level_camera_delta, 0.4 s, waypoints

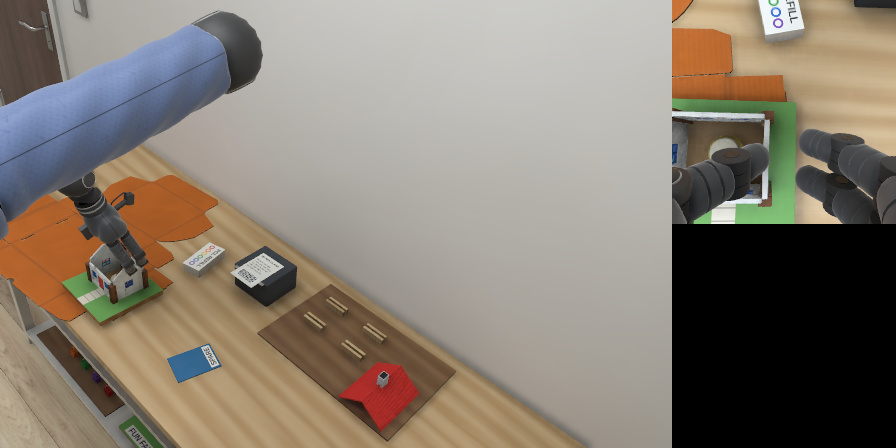R -401 883 1018, 24 95 20, 71 -3 -70, 20, tips 0 -22 176, 15 20 178, -15 20 178. Camera 1019, 6 58 81, 100 -10 0

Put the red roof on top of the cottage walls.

R630468447502500499512t500494500i500506500m500507500
